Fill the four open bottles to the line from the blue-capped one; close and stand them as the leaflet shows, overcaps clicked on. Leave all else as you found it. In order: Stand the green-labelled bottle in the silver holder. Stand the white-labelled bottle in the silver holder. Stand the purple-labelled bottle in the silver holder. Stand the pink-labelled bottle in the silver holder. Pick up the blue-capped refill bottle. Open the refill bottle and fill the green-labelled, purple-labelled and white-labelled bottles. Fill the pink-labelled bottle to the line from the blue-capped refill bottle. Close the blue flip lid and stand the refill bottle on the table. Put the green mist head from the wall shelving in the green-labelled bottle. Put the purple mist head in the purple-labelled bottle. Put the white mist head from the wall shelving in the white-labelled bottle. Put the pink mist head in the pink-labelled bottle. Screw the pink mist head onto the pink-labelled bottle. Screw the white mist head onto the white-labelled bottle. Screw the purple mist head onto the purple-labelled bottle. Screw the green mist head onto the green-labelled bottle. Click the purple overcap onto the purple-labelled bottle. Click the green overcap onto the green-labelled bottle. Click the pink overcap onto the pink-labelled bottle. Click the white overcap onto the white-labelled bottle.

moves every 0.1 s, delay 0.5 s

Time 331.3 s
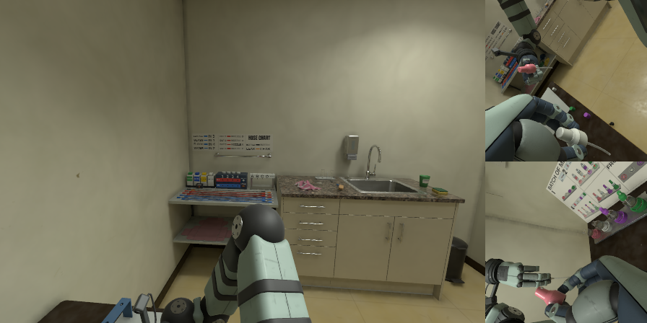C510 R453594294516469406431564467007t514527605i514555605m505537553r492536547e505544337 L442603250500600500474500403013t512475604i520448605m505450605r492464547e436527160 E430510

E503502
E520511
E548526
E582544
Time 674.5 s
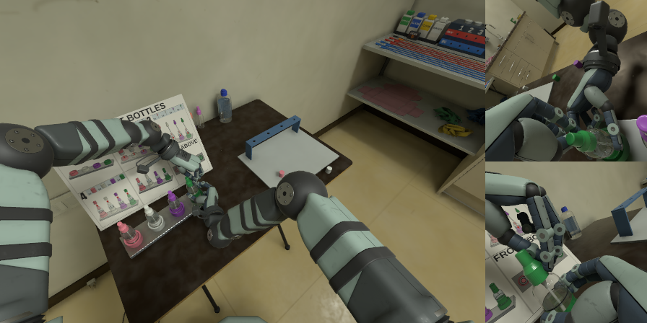C548 R455650354416525548549499587025t513517605i521554605m506556605r492537547e524582303 L457638354500600499400500509000t509458601i520456605m502455605r492464547e417553300 E500548

hold
hold
hold
hold
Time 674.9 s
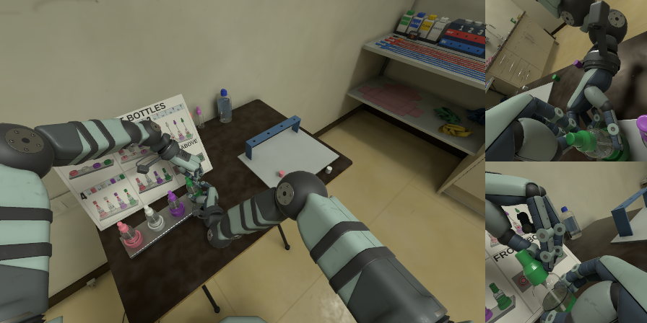C548 R455650354416525548549499587025t513517605i521554605m506556605r492537547e524582303 L457638354500600499400500509000t509458601i520456605m502455605r492464547e417553300 E500548

hold
hold
hold
hold
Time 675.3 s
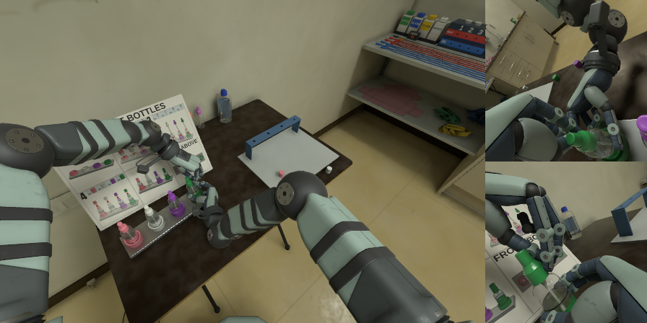C548 R455650354416525548549499587025t513517605i521554605m506556605r492537547e524582303 L457638354500600499400500509000t509458601i520456605m502455605r492464547e417553300 E500548

hold
hold
hold
hold
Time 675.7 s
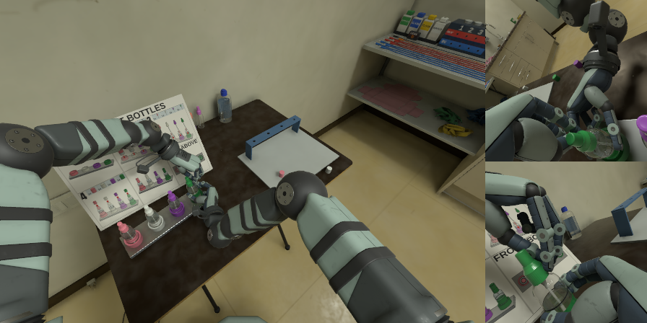C548 R455650354416525548549499587025t513517605i521554605m506556605r492537547e524582303 L457638354500600499400500509000t509458601i520456605m502455605r492464547e417553300 E500548

hold
hold
hold
hold
